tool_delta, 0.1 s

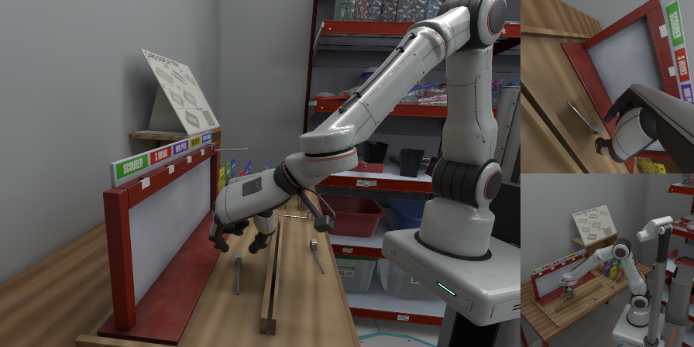R -31 300 560, -6 88 47, -100 -3 -6, 23, tips 22 36 176, 22 99 178, 9 62 105, -14 57 94, -30 56 84. Base. Camera 356, 1 24 97, 100 -4 0

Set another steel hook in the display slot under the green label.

R507499510500500500497t500504499i500494499m500500498r500501498l500500498
